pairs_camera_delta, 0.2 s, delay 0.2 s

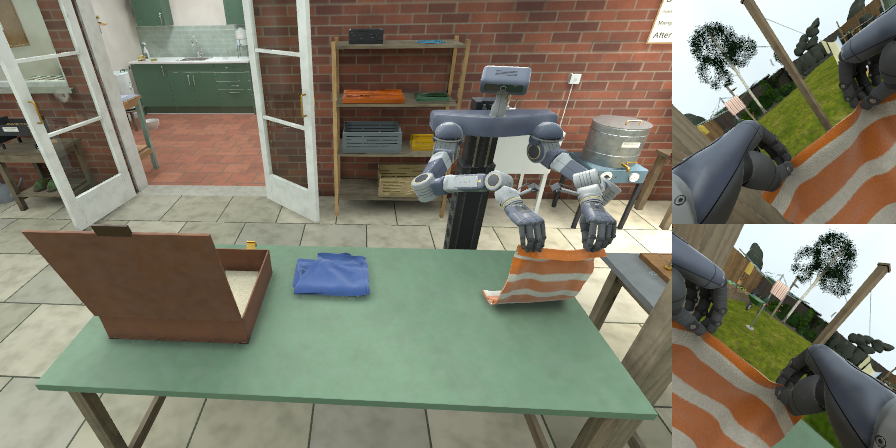R 603 70 1109, 17 98 9, 16 7 -99, 0, tips 16 44 122, 20 58 126, 4 54 124, -12 51 122, -27 53 110. L 763 68 1110, -14 99 10, 16 -7 98, 0, tips 16 -44 122, 19 -59 126, 4 -58 126, -13 -51 121, -28 -53 109. Base. Camera 1744, -2 -85 -52

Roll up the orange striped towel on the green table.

R: position x=-7 y=-44 z=-42 rotation rx=-2.4 ry=+1.1 rz=+0.5 thumb thumb_x=+3 thumb_y=+23 thumb_z=-12 index index_x=+0 index_y=-19 index_z=-8 middle middle_x=+0 middle_y=-5 middle_z=-3 ring ring_x=+0 ring_y=+0 ring_z=+0 little little_x=+0 little_y=+0 little_z=+0 | L: position x=-7 y=-43 z=-45 rotation rx=-2.4 ry=+0.9 rz=+0.6 thumb thumb_x=+2 thumb_y=-24 thumb_z=-12 index index_x=+1 index_y=+19 index_z=-8 middle middle_x=+1 middle_y=+10 middle_z=-5 ring ring_x=+0 ring_y=+0 ring_z=+0 little little_x=+0 little_y=+0 little_z=+0
